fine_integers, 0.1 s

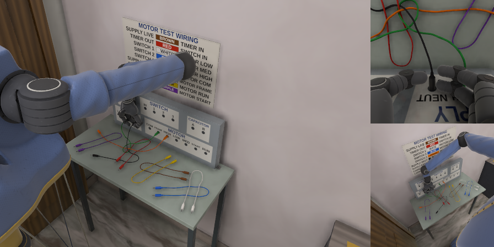R 758 -44 82, 13 -2 -99, 22 98 1, 16, tips 0 -20 159, 15 18 160, -15 18 160. Camera -417 -861 1178, 73 30 -61, 40 -91 3
75825,-4411,8234,3331,29941,-90,1615,0,-2035,15932,1517,1819,16009,-1517,1841,16030

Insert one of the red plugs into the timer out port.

75415,-4292,9578,3260,29975,-136,1969,0,-2167,15836,1517,2058,16026,-1517,2015,16015
